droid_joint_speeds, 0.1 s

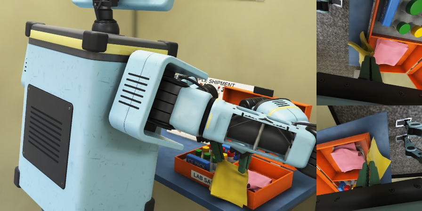R joints 75 56 -77 124 72 -78 -24, 381 -202 129, 14 19 -97, -99 0 -14, 4. L joints 84 7 -89 99 66 -75 2, 382 -106 129, 14 -28 -95, 99 1 14, 2. Torso joints 511. Base. Camera -514 -827 636, 63 72 -28, 76 -65 2

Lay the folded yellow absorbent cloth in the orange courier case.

[0.00, -0.12, 0.01, -0.27, 0.01, 0.02, -0.15, 0.97, -0.01, -0.01, 0.02, -0.24, 0.05, 0.07, -0.23, 0.98, 0.000, 0.000, 0.000, 0.00]
